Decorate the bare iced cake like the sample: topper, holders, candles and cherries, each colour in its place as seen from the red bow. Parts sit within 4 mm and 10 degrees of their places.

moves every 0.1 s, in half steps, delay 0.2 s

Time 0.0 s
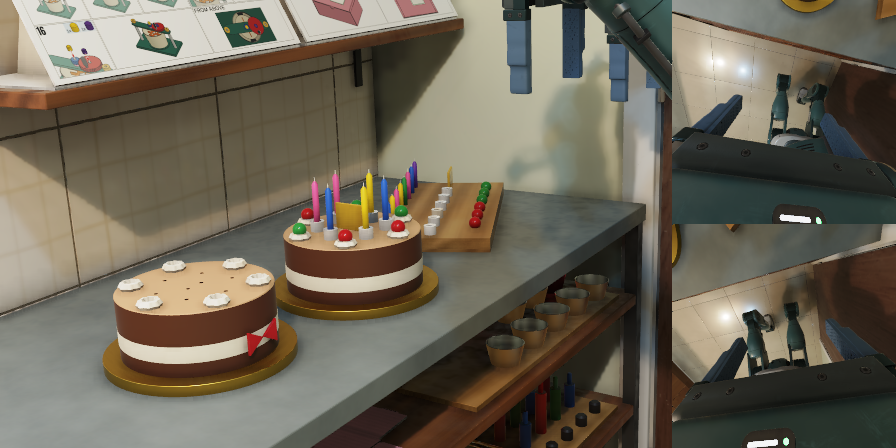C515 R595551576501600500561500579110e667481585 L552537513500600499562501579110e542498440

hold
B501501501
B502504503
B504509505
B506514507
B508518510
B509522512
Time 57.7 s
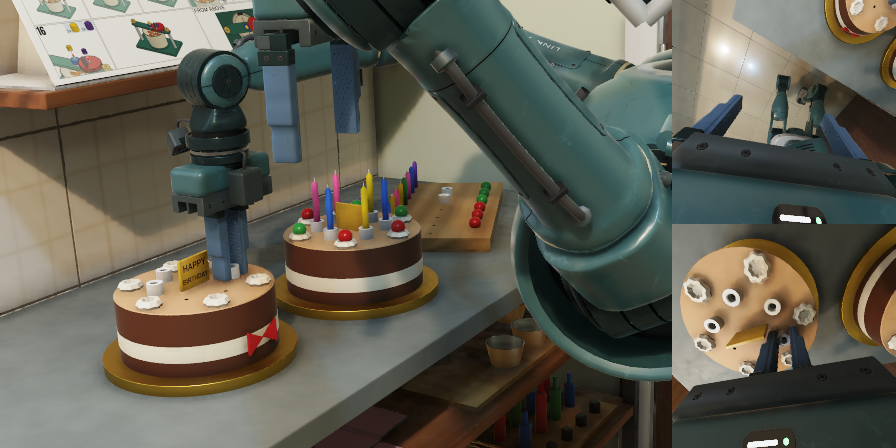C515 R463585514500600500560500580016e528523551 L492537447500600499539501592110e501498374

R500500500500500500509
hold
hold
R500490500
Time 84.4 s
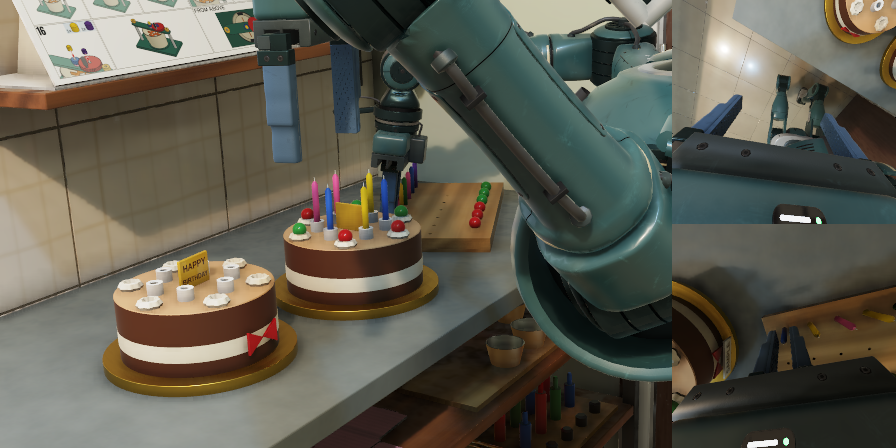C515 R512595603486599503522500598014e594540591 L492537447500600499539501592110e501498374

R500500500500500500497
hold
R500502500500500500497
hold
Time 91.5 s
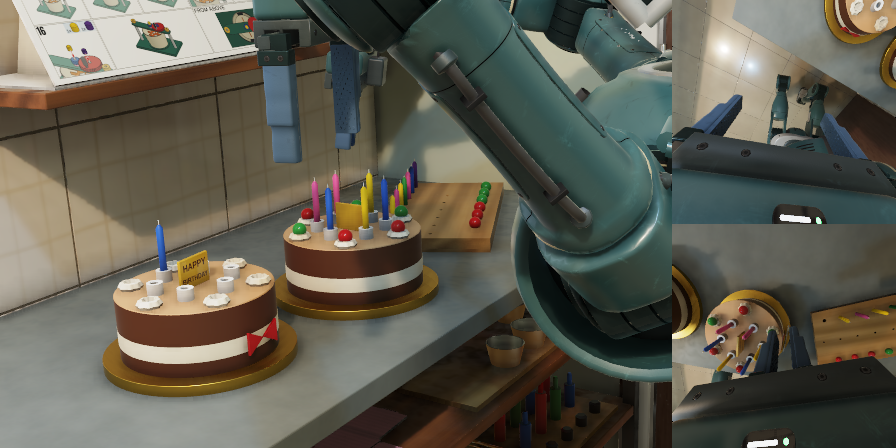C515 R499564585486599503522500598016e578525586 L492537447501600499539500592110e501498374

R542542593e535530511
R541546589e532528508
R538552584e529530507
R538560580e522526507
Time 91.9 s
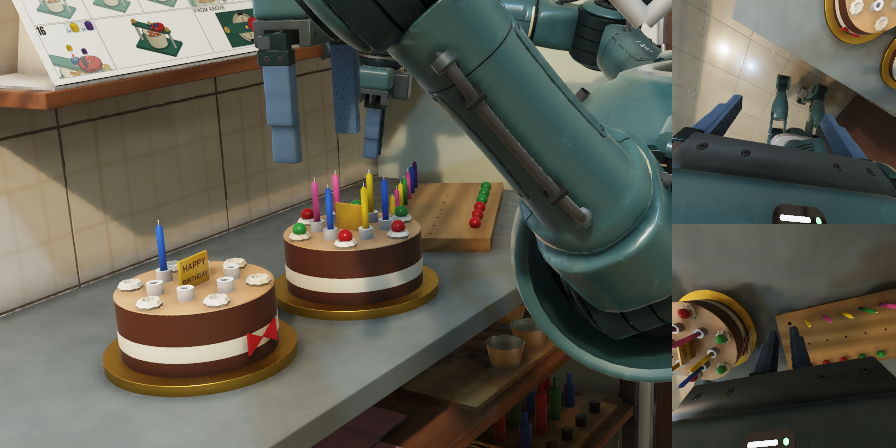C515 R508573605486599503522500598016e587532590 L492537447501600499539500592110e501498374

R531556563
R520542542
R512526523
R506514511
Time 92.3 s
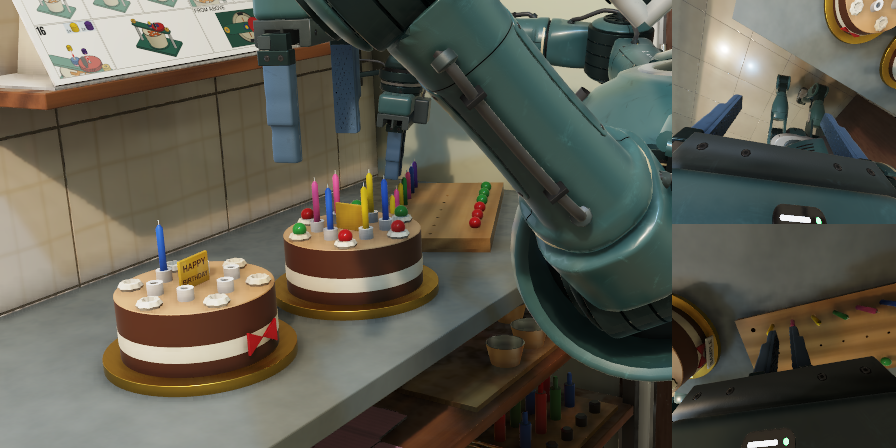C515 R516585620486599503522500598016e592537591 L492537447500600499539501592110e501498374

hold
hold
hold
hold
hold
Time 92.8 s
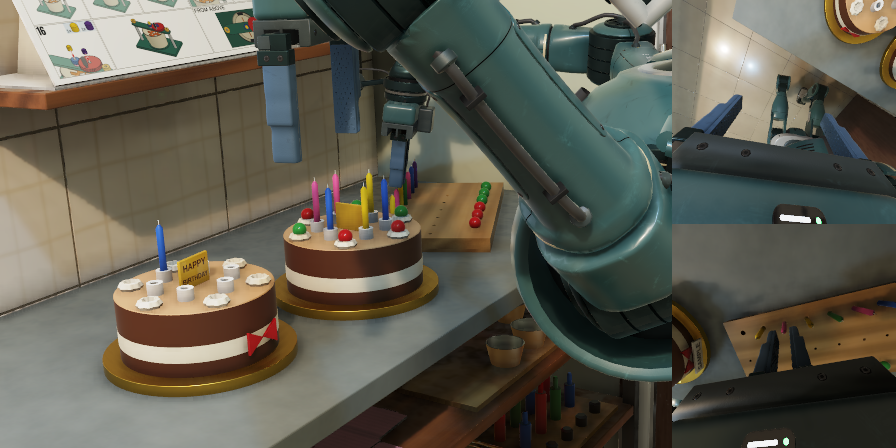C515 R517587622486599503522500598016e593539591 L492537447501600499539501592110e501498374

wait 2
R499514498
R497528499
R498536501
R498532501
R500518500
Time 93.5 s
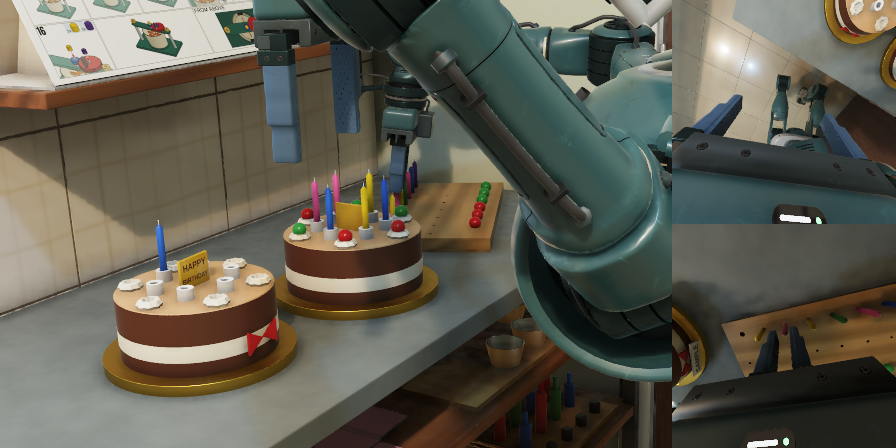C515 R516590622487599503522500598016e593540591 L492537447500600499539501592110e501498374

hold
R500500500
R500500500500502500497
R500502500
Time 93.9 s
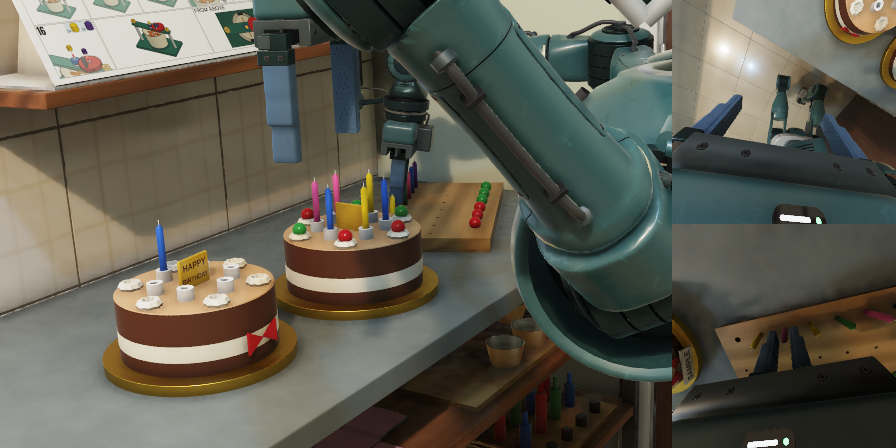C515 R516595622486599503522500598016e593541591 L492537447500600499539501592110e501498374

R500502500500500500497
hold
R500500500500500500497
hold
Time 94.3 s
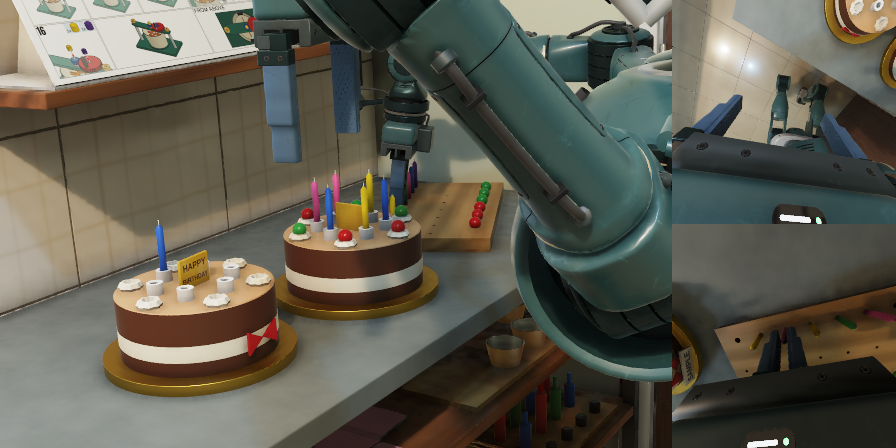C515 R516595622486599503523500597011e593541591 L492537447500600499539501592110e501498374

hold
R500500500500500500497
hold
hold
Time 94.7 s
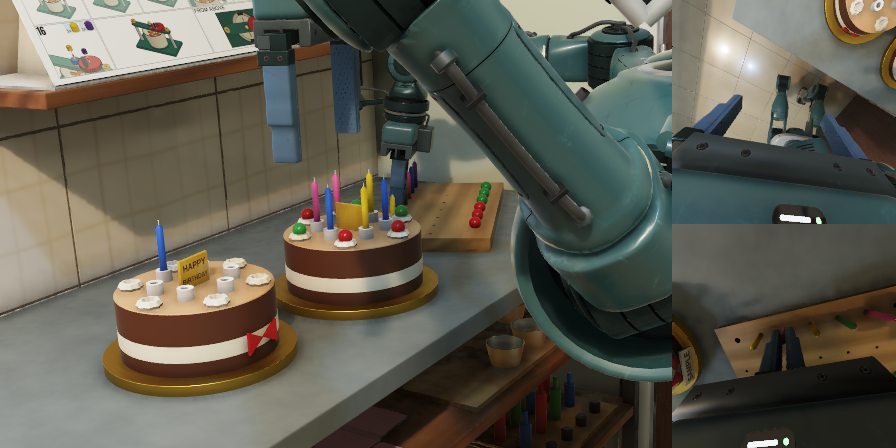C515 R516595622486599503523500597007e593541591 L492537447500600499539501592110e501498374

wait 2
R500482500
R499460498
R493432488
R486416473e488470495
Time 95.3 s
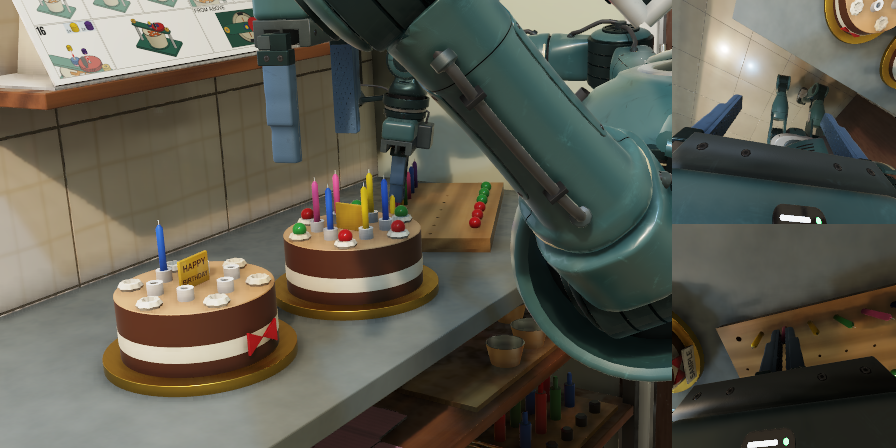C515 R516592622487599503523500597006e593541591 L492537447501600499539501592110e501498374

R476418451e483464493
R467430434
R456444421
R452456417
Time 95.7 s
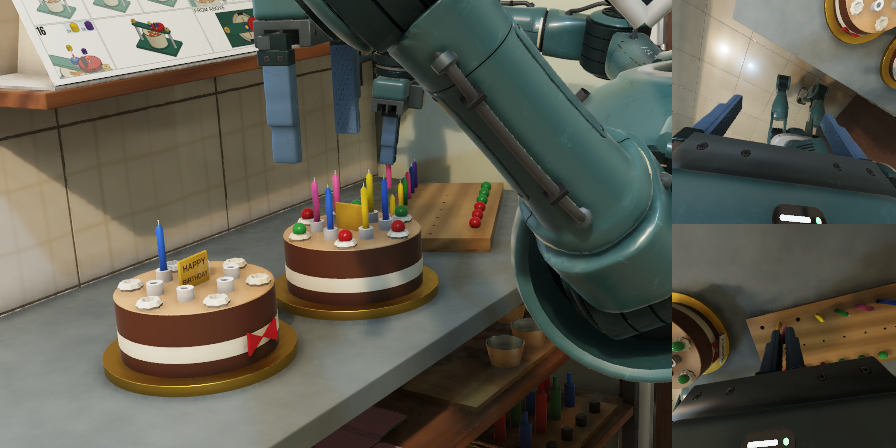C515 R512576614486599503523500597006e591535590 L492537447501600499539501592110e501498375

R450468414
R446476411e457470487
R443482410e452468482
R442486411e447472481
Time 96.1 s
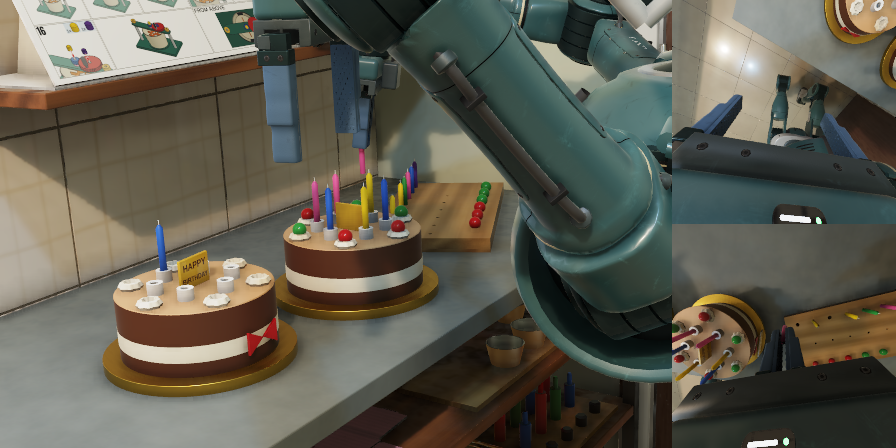C515 R502567596487599504523500597006e583529589 L492537447500600499539501592110e501498375

R442492413e443476478
R442496411e440476473
R440502412e437482470
R440504412e435484467
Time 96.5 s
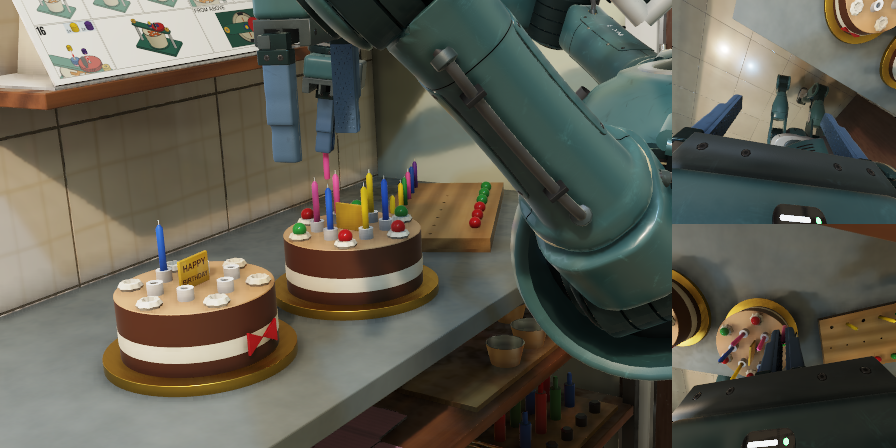C515 R489564577487599504523500597006e571523584 L492537447500600499539501592110e501498374

R438506413e434486460
R441508414e434490456
R440510412e432492452
R441510414e434494449
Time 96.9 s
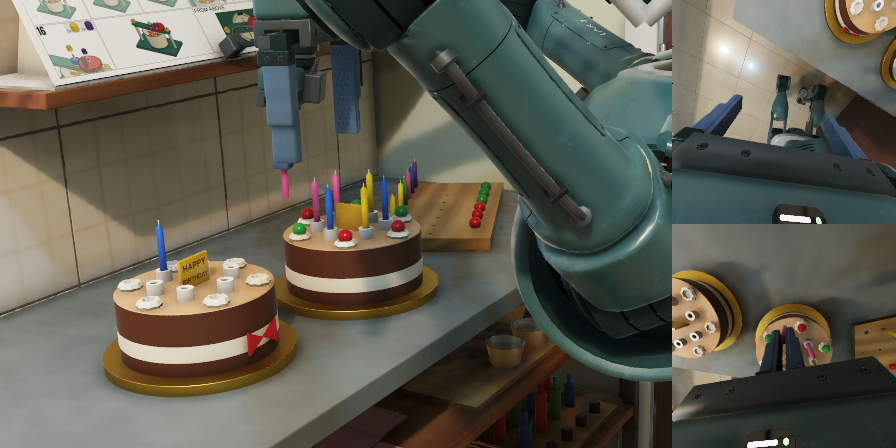C515 R476565558487599503523500597006e557519577 L492537447500600499539501592110e501498374

R442512413e434500444
R443514410e439504440
R450512409e441504436
R456510412e448504437
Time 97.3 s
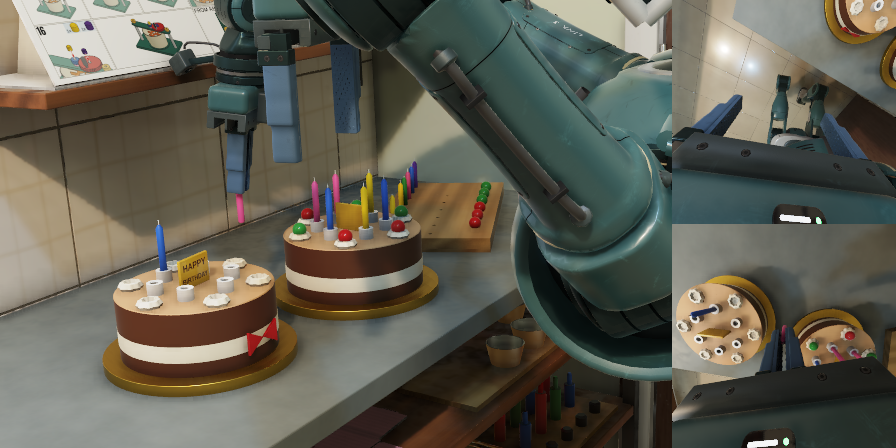C515 R463568538487599503523500597006e542518565 L492537447500600499539501592110e501498374

R469508433e465504451
R483504455e481502469
R493500479
R498498492
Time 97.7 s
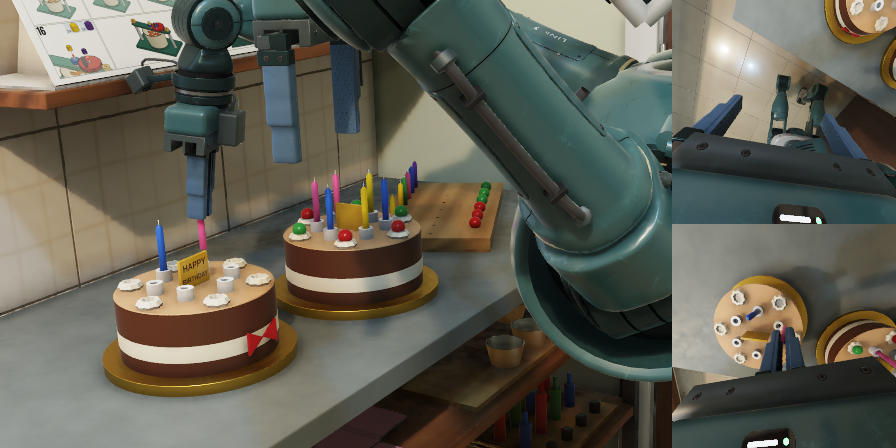C515 R454570522487599504523500597006e530519552 L492538447500600499539501592110e501498374

R499500498
hold
hold
hold
hold
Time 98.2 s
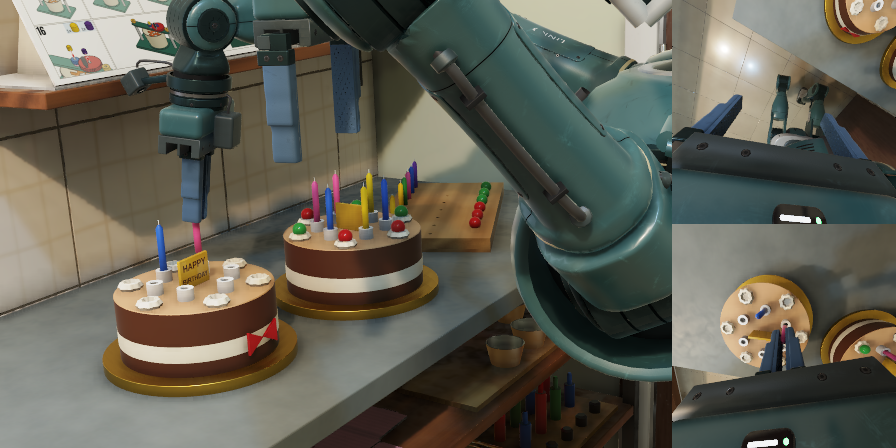C515 R454570520486599503523500597006e529519550 L492537447500600499539501592110e501498374

hold
R501500502
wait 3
R500508500
R500516500
R501520502
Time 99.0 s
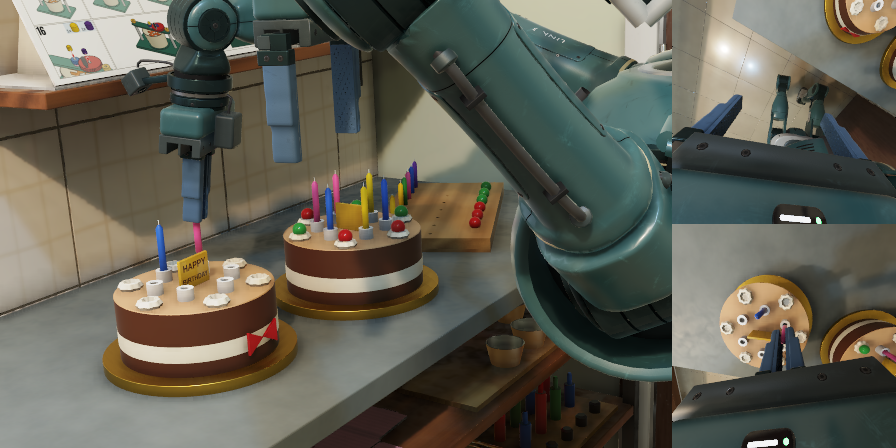C515 R454570520486599503523500597006e529519550 L492537447500600499539501592110e501498374

R500516500
R500514500
R500512500
R500508500
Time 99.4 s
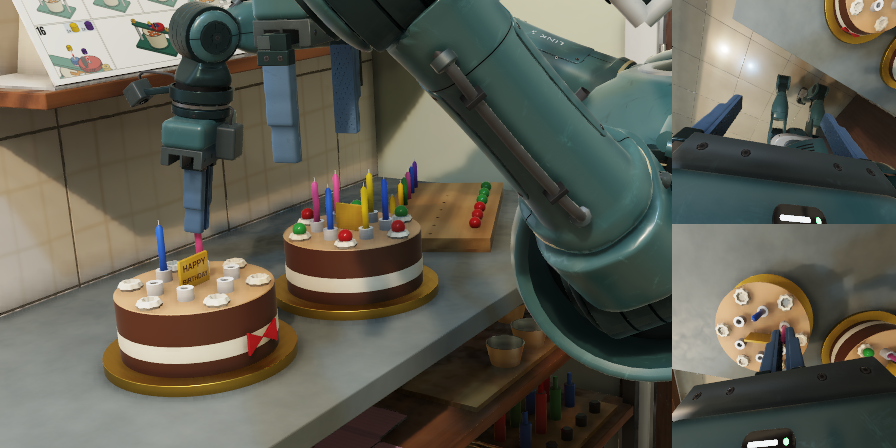C515 R454573520486599503523500597006e529520551 L492537447500600499539501592110e501498374

hold
hold
hold
R500500500500498500510
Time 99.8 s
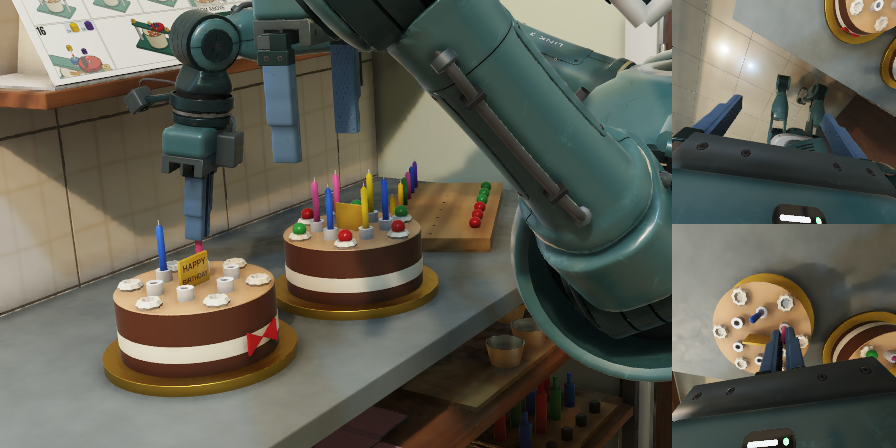C515 R454575520487599503523500597006e529521551 L492537447500600499539501592110e501498374

hold
hold
hold
R500490500
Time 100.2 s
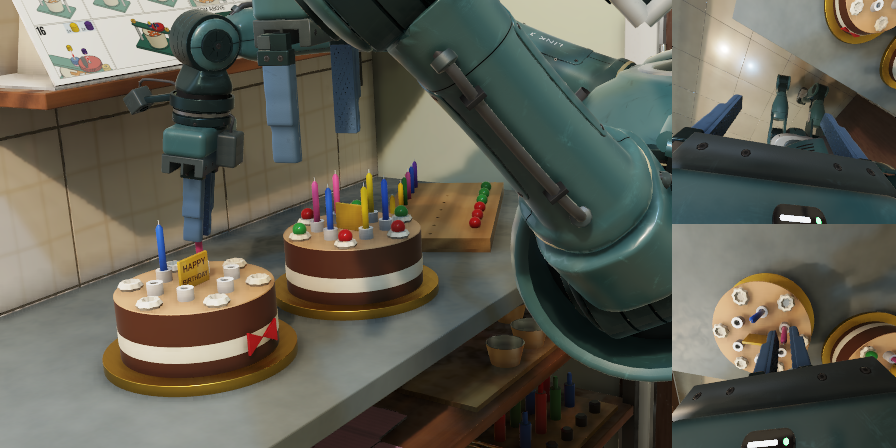C515 R454575520486599503522500598016e529521551 L492537447500600499539501592110e501498374

R500470500
R514446504
R534426514e533460514
R557424531e550456535
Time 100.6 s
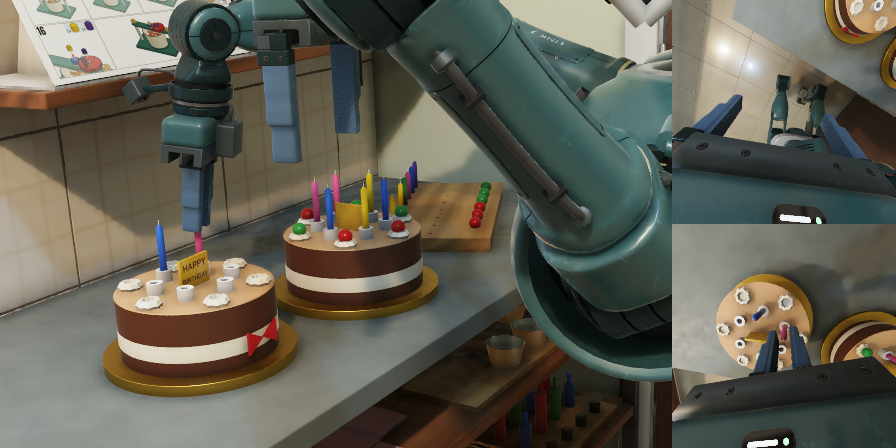C515 R454571520487599503522500598016e529520551 L492537447501600499539501592110e501498374

R569438549e565466554
R574460567e571482566
R573478581e575496569
R566492590e573506565
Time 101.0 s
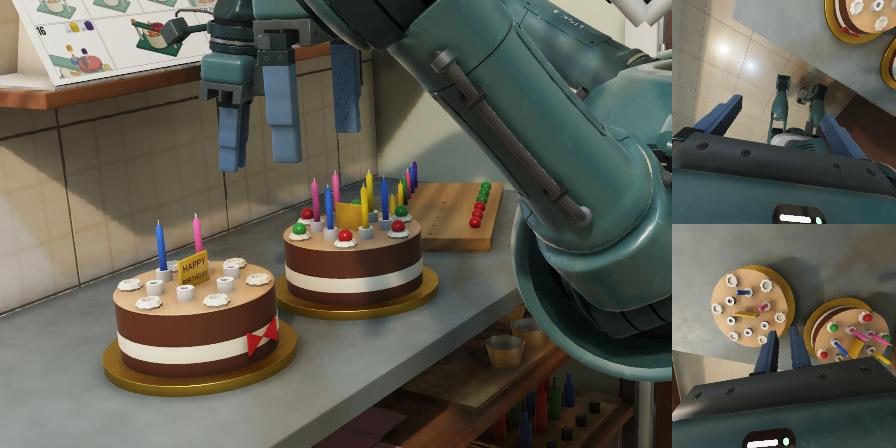C515 R467556528486599503522500598016e539512558 L492537447501600499539500592110e501498374

R560504595e571516562
R556512597e568522557
R552520597e567528550
R548526599e565532545
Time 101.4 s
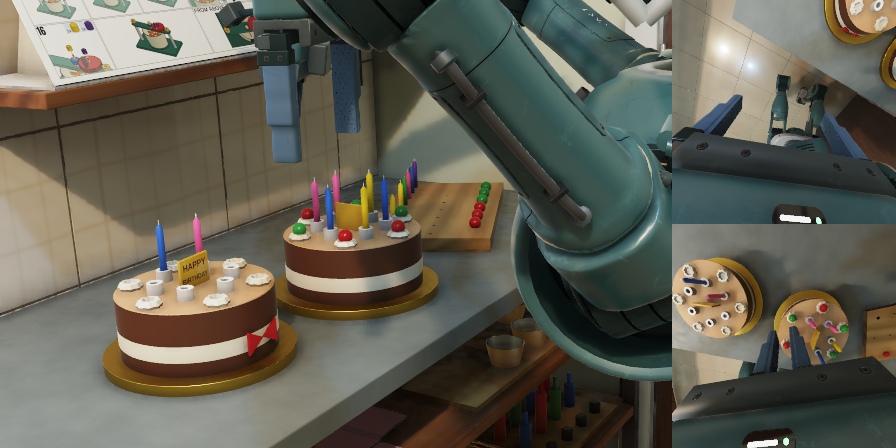C515 R481555548486599503522500598016e555513572 L492537447501600499539500592110e501498374

R545530598e561534538
R543536597e556536534
R542540596e556536529
R542544596
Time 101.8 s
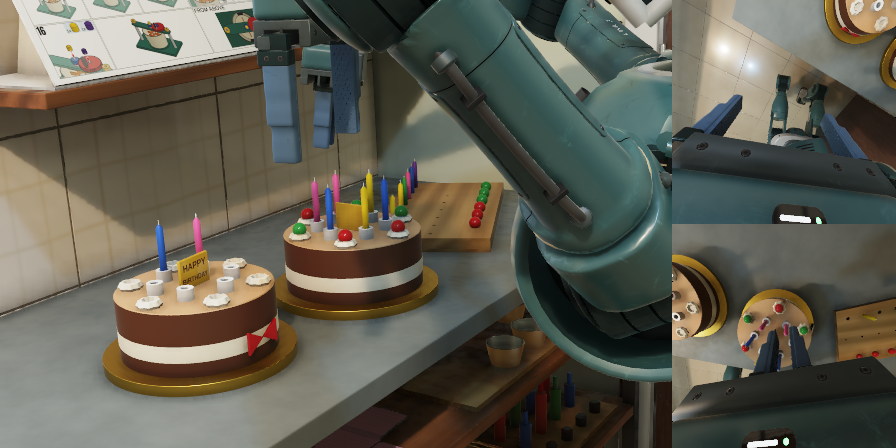C515 R492561569486599503522500598016e569520582 L492537447501600499539500592110e501498374

R542546593
R543548590
R543554590
R545556585
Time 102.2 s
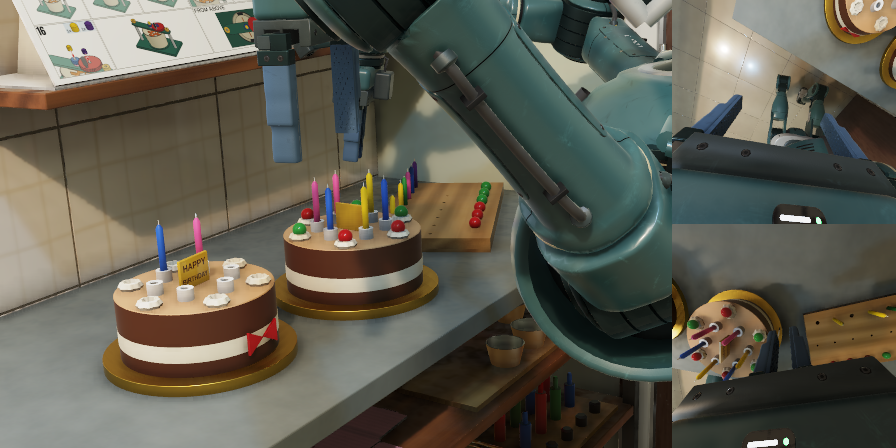C515 R501570590486599503522500598016e581528588 L492537447501600499539500592110e501498374

R547560579e542528507
R542552566
R531538545
R518524525
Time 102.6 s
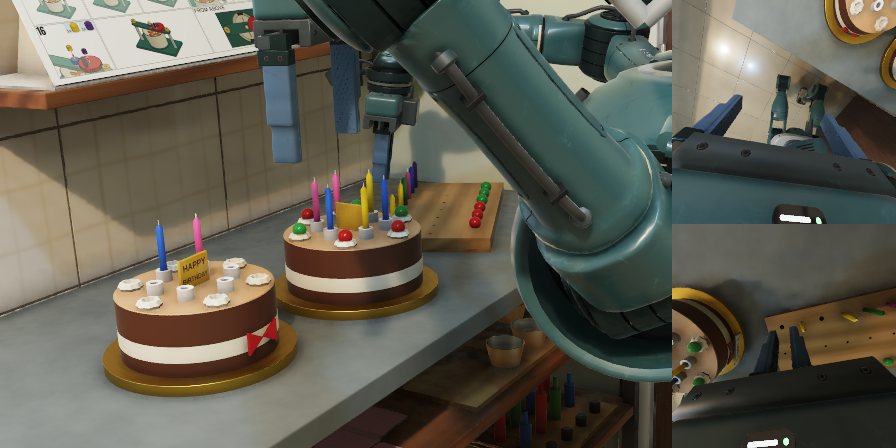C515 R511583607486599503522500598016e590536591 L492537447501600499539500592110e501498374

R507510510
R504502503
hold
R500500500
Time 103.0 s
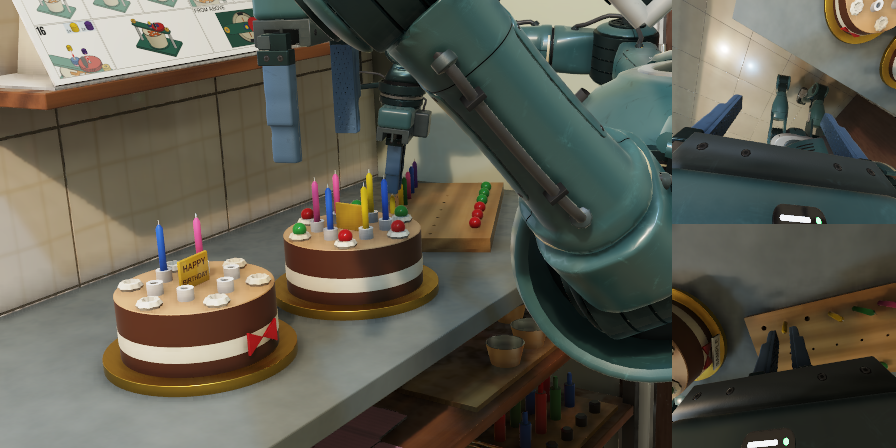C515 R514587612486599503522500598016e594539591 L492537447501600499539500592110e501498374

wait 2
R498514501
R496528500
R496536500
R496532502
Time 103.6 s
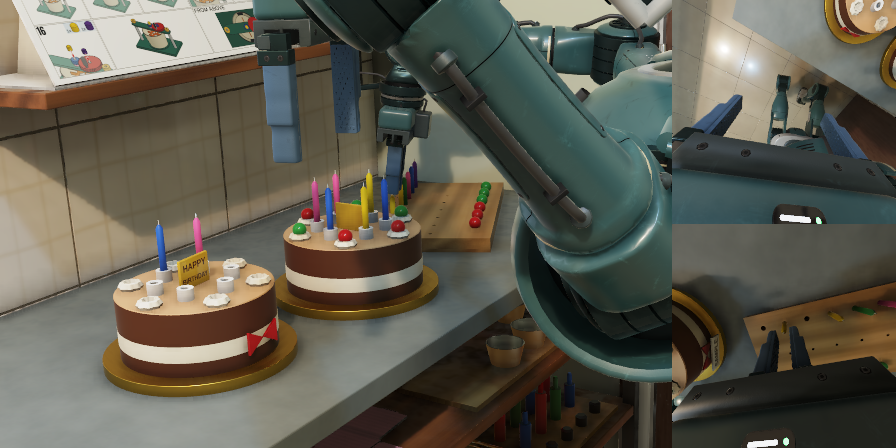C515 R514588612486599503522500598016e594539591 L492537447500600499539501592110e501498375

R498518501
R500506500
hold
R500500500500502500497
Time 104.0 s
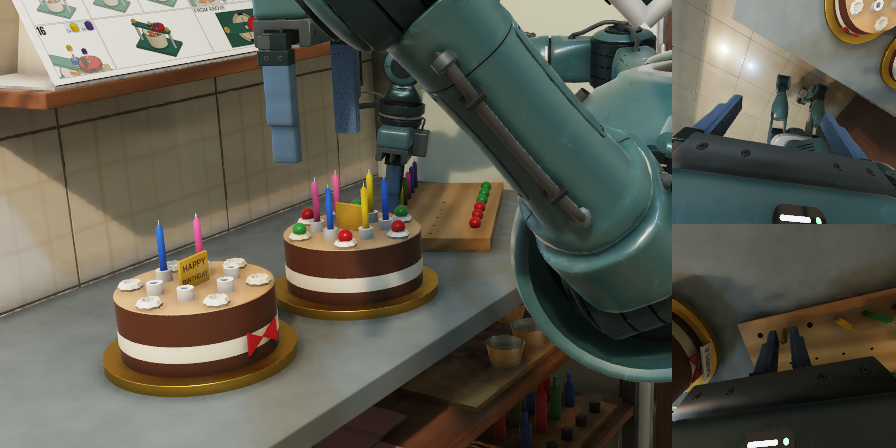C515 R514595613486599503522500598016e594541591 L492537447500600499539501592110e501498375

R500500500
R500500500500500500497
hold
R500500500500500500497
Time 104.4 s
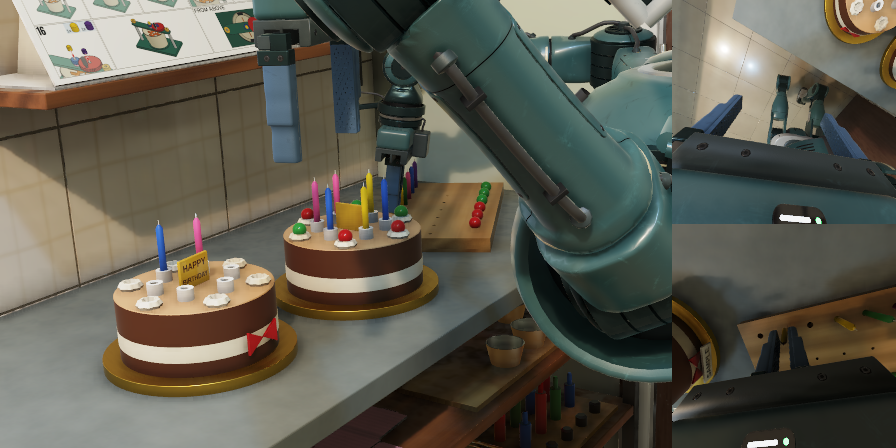C515 R514595613486599503523500597013e594541591 L492537447500600499539501592110e501498375

hold
hold
hold
R500500500500500500497
hold
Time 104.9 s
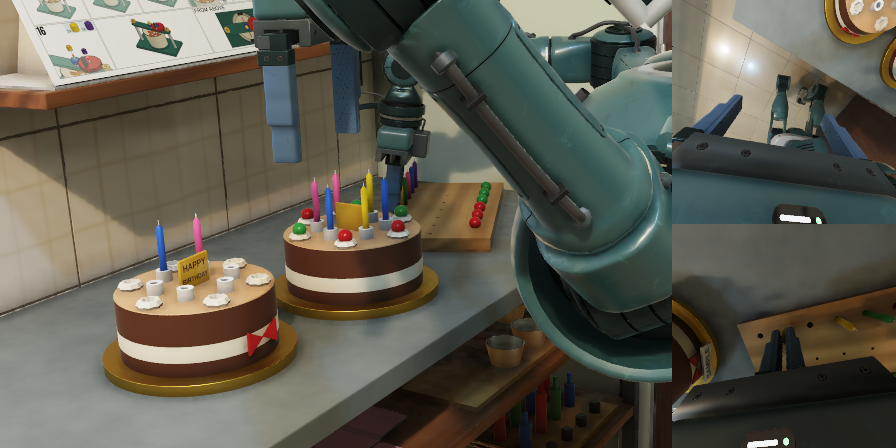C515 R514595613486599503523500597007e594541591 L492537447500600499539501592110e501498375

hold
R500482500
R499462498
R487440489
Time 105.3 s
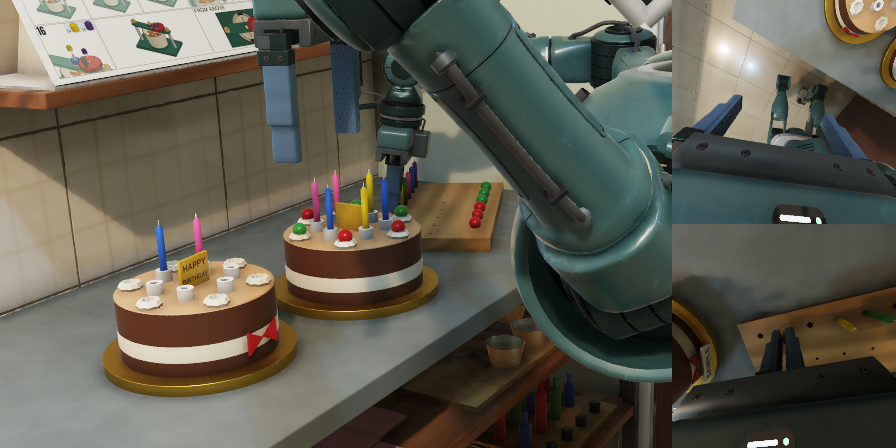C515 R514595613486599503523500597006e594541591 L492537447500600499539501592110e501498374

R474430477e475468495
R457434457e462462493
R444444437e450464490
R440456425e446466488
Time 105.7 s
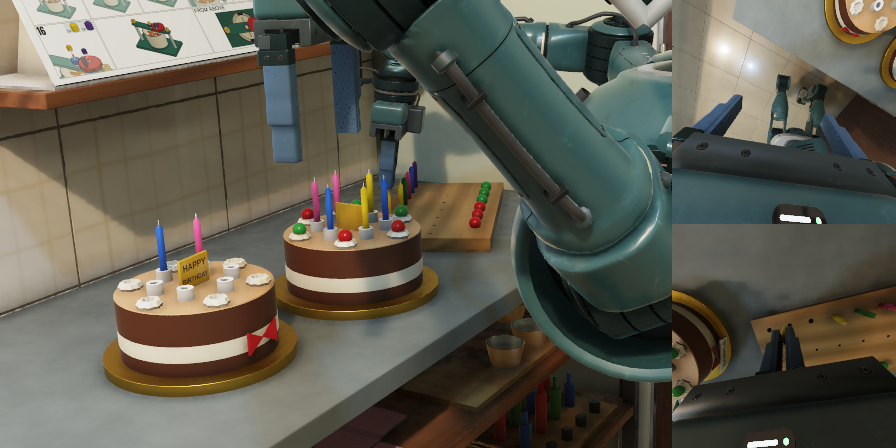C515 R511583610486599503523500597006e591537591 L492537447500600499539501592110e501498374

R442460420
R444466416
R447470413
R448472410e447470476
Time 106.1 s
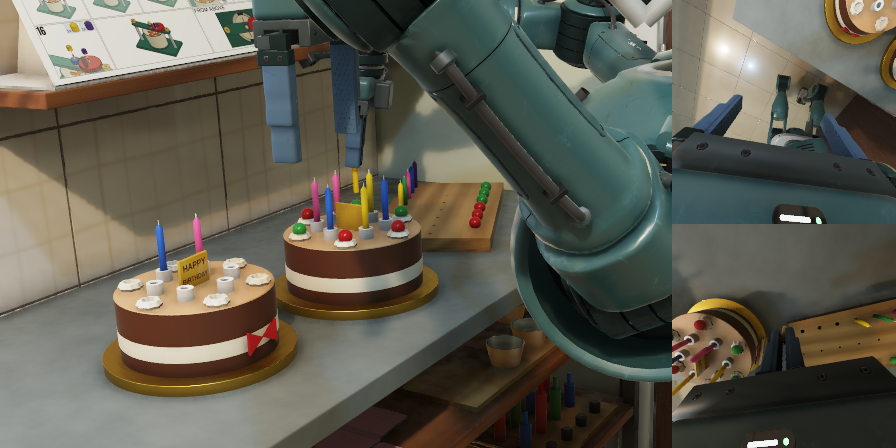C515 R499573595487599504523500597006e580529588 L492537447501600499539501592110e501498375

R451472408e447468474
R453474407e447468469
R455478406
R457478405
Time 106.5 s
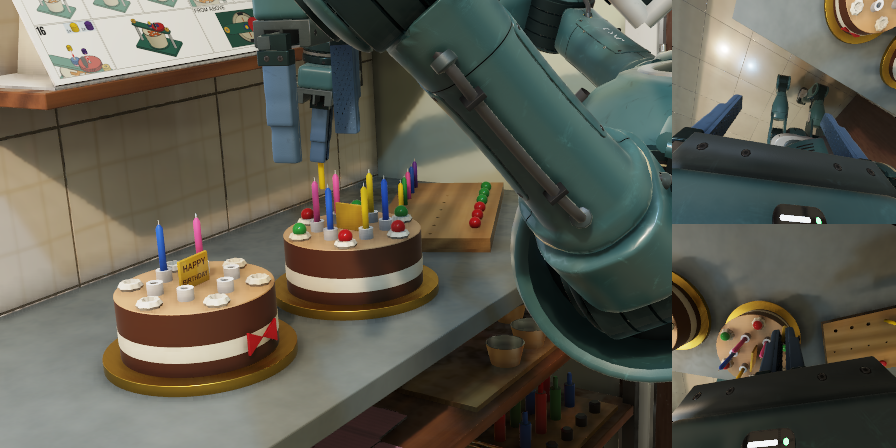C515 R487566576487599504523499597006e568523583 L492537447500600499539501592110e501498375

R456478404
R456482404e443476453
R457486403e446476449
R456488404e443482444
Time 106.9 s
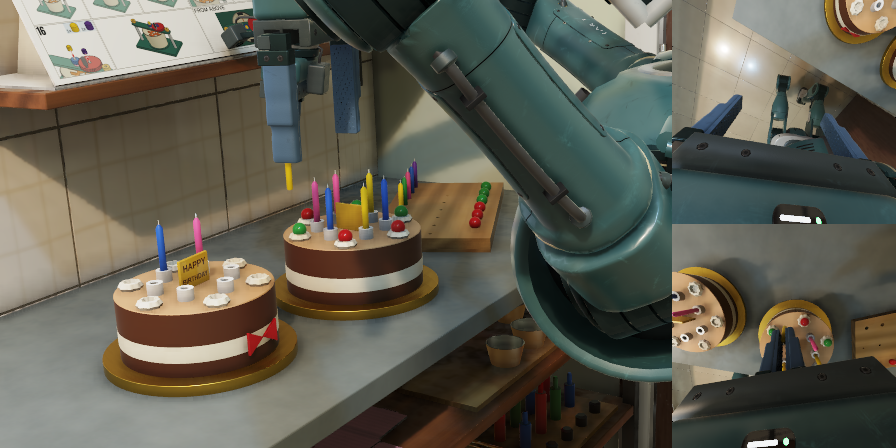C515 R477561555487599504523499597006e555518575 L492537447500600499539501592110e501498375

R454494404e443488440
R452500405e441494436
R449506407e443500431
R443514410e439510424
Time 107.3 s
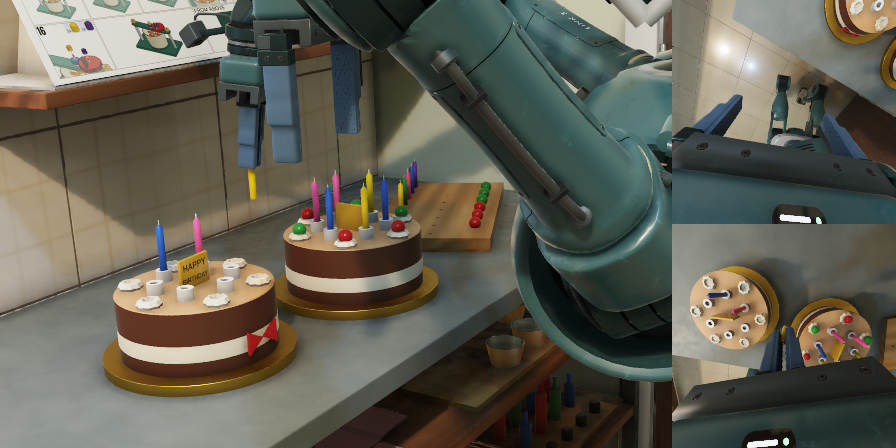C515 R467559534487599504523500597006e542513563 L492537447500600499539501592110e501498375

R440524416e442518420
R436534425e445526418
R436540439
R449534459
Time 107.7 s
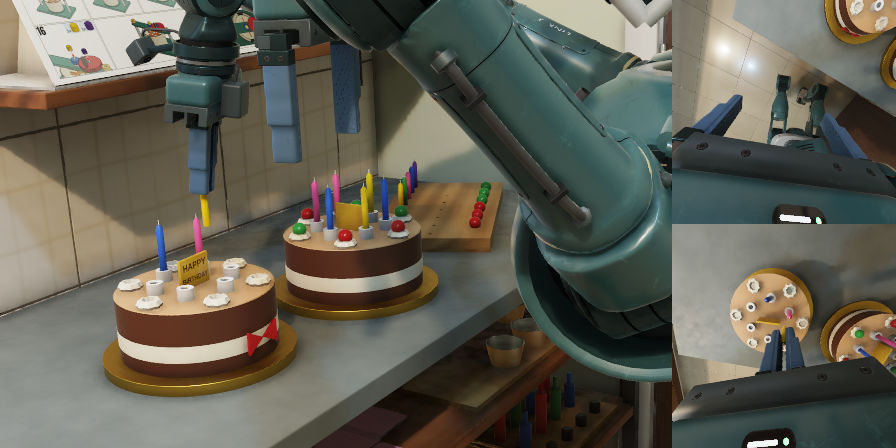C515 R455562514487599504523500597006e529515546 L492537447500600499539501592110e501498375

R465526478
R482514491
R492506498
hold
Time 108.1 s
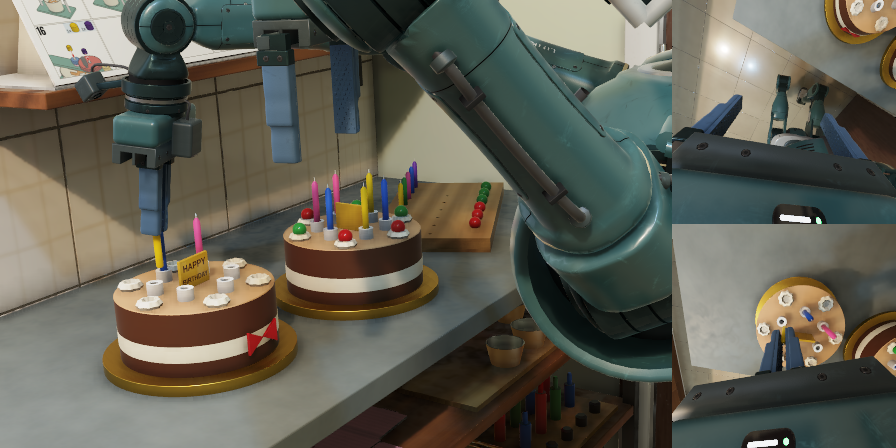C515 R444569504487599503523500597006e520522532 L492537447500600499539501592110e501498375

R498500501
R498500501498500501500
R500500500
hold
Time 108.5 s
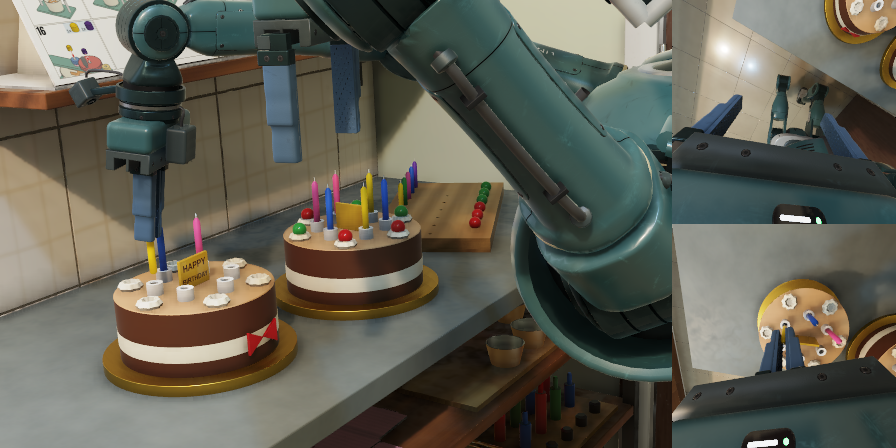C515 R443570504487599503523500597006e520523531 L492537447500600499539501592110e501498374

R500500500
R500506500
R500514500
R500518500
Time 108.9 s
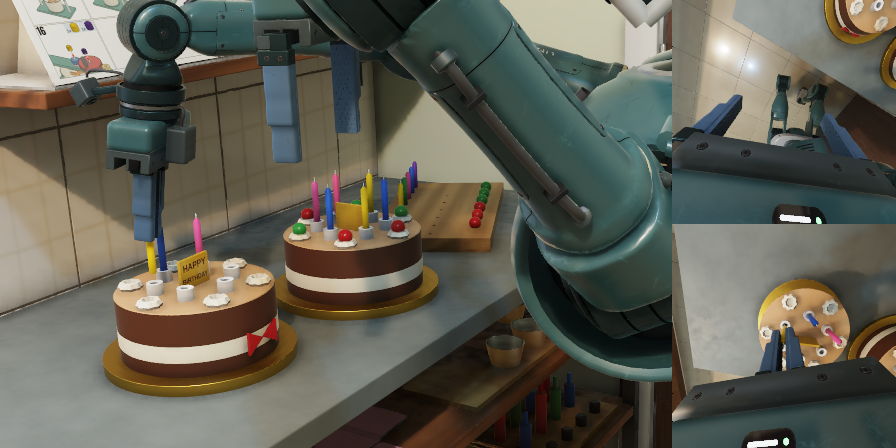C515 R443570504486599503523501597006e520523531 L492537447500600499539501592110e501498374

R500516500
R500516500
R500514500
hold
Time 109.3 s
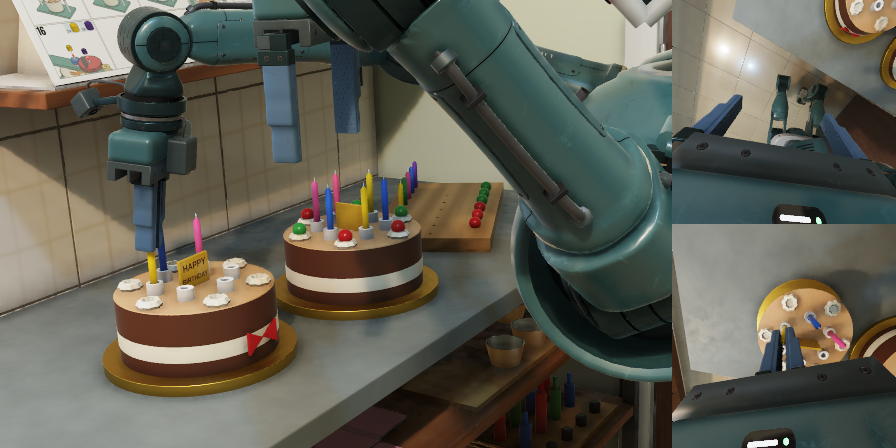C515 R443573504486599503523500597006e519524532 L492537447501600499539501592110e501498374

hold
hold
R500500500502500499511
hold
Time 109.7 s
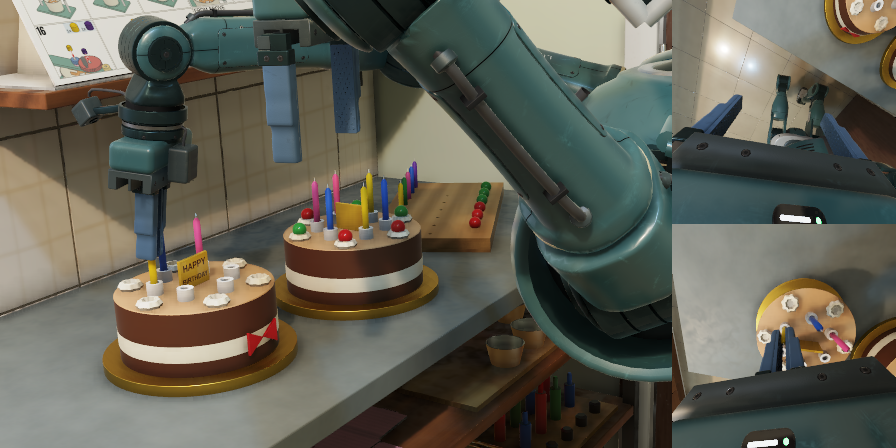C515 R443575504486599503523501597006e519525533 L492537447500600499539501592110e501498374

hold
hold
R500490500
R500472500
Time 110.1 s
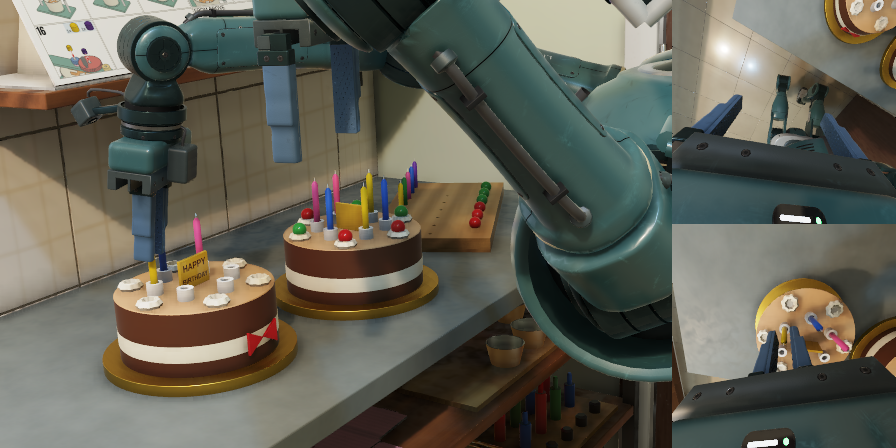C515 R443575504487599503523500597017e519525532 L492537447500600499539501592110e501498374

R507450505
R523432517e522460516
R540432538e538452546
R557446560e549456576
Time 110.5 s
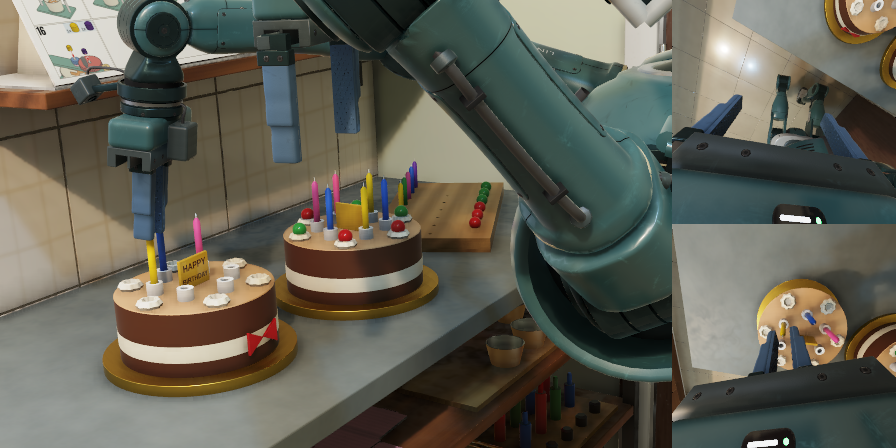C515 R444567505487599503523500597017e520523531 L492537447501600499539500592110e501498374

R564466575e559468591
R566480583499502503500e564478595
R566490585e568488591
R563496589501502502500e568494582
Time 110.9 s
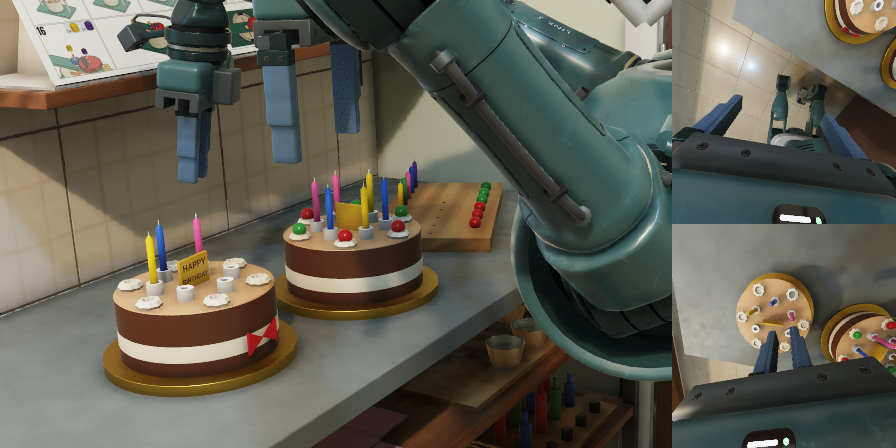C515 R457557518486599503523500597017e530513546 L492537447501600499539500592110e501498374

R559502591501504502500e569502574
R558506592501504502500e571508571
R558508592502504504500
R556510593502504504500
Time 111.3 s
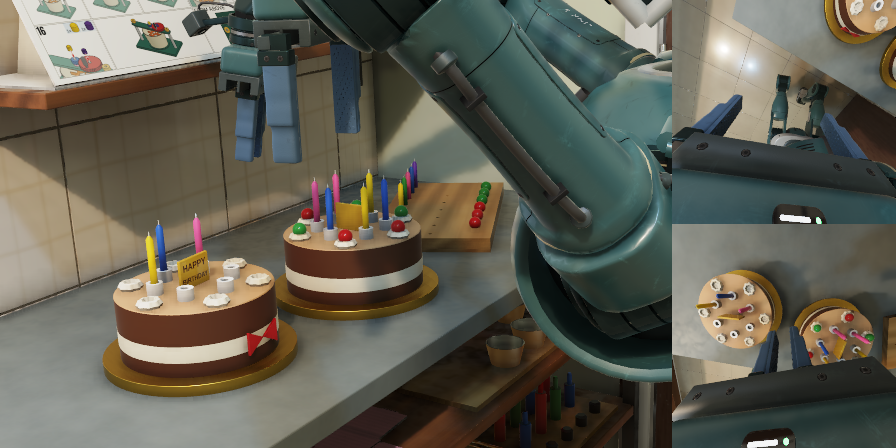C515 R470556538483599504525500597017e545512564 L492537447501600499539500592110e501498374

R554512594502506504500
R552514594502506504500e571522544
R550514594502504504500e570524538
R550516594502504504500e568530534
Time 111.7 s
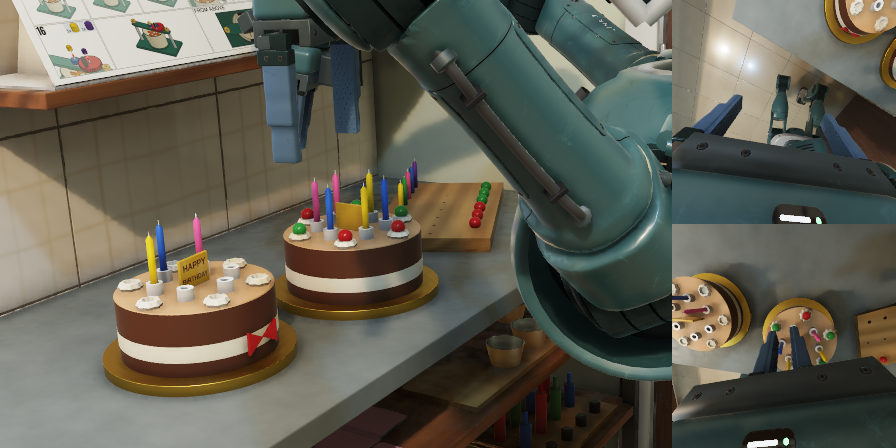C515 R483559558480598506529500596017e561517578 L492537447501600499539500592110e501498374

R548518595502506504500e566532531
R548520595502506504500e563534525
R546520596502504504500e559534521
R544522596502504504500e556534516
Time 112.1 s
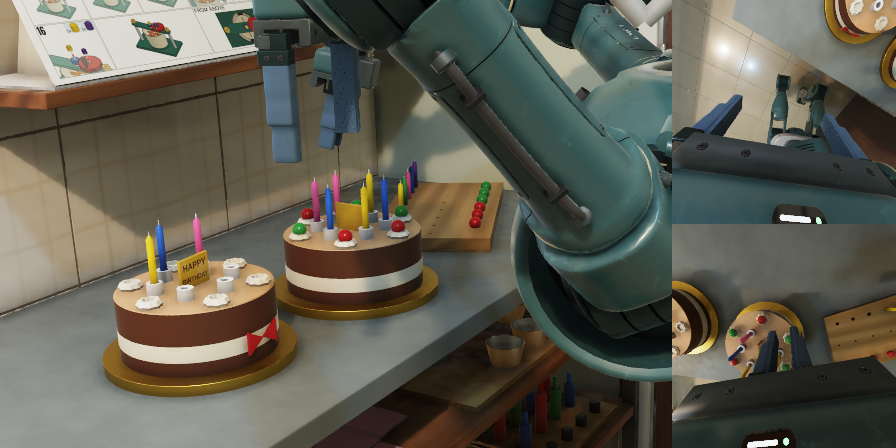C515 R493562578477597507532500595017e577523586 L492537447501600499539500592110e501498374

R544524596502506504500e552534513
R543524595502506504500e546534510
R543526595502506504500e542530507
R542528596503504505500e539528504
